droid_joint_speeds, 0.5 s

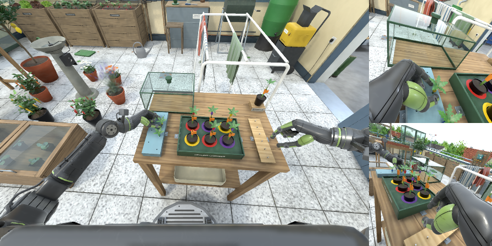R joints 68 99 -92 106 164 -47 -73, 353 -347 121, 2 57 -82, 75 53 39, 10, tips 15 29 124, 15 65 125, 6 43 74, -10 40 66, -21 39 59. L joints 17 40 -26 104 69 -40 39, 497 119 47, 0 -82 -57, -100 -1 0, 10, tips 15 -29 124, 15 -65 125, 6 -43 74, -10 -40 66, -21 -39 59. Torso joints 427. Base. Head 0 52. Camera 97 -2 550, 62 0 -78, 0 -100 0

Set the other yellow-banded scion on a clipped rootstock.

[0.00, 0.00, 0.00, 0.00, 0.00, 0.00, 0.00, 0.91, 0.000, 0.000, 0.000, 0.000, 0.000, 0.000, 0.000, 0.000, 0.000, 0.000, 0.000, 0.000, 0.000, 0.000, 0.000, 0.01, -0.02, -0.01, 0.01, -0.04, -0.01, 0.03, 0.93, 0.000, -0.009, 0.000, 0.000, 0.007, 0.000, 0.000, 0.000, 0.000, 0.000, 0.000, 0.000, 0.000, 0.000, 0.000, 0.000, 0.000, 0.000, 0.000, 0.00, 0.00]
